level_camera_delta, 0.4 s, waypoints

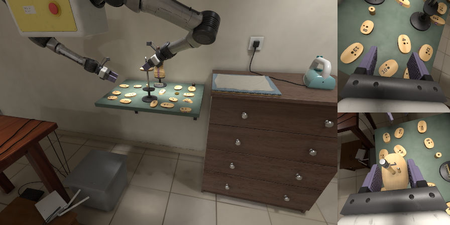R -146 290 1061, -79 58 21, 25 0 97, 55. L -402 396 1165, 83 56 8, 11 0 -99, 67. Base. Camera 1340, -1 51 86, 100 3 0

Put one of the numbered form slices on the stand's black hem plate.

R500590500500499499494 L500500500
